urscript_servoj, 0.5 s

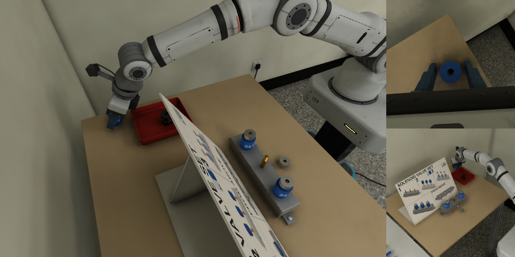R joints 12 63 47 -11 44 -158, 870 -199 19, 41 -22 -89, -47 -88 0, 50. Torso joints 408. Base. Camera 854 316 514, -28 -58 -76, -90 43 1
servoj([0.2061, 1.0970, 0.8181, -0.1907, 0.7695, -2.7572])
rq_move(139)
set_torso([0.408])
set_base([0.000, 0.000, 0.0000])

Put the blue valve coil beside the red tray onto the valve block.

servoj([0.2060, 1.0981, 0.8163, -0.1906, 0.7705, -2.7574])
rq_move(254)
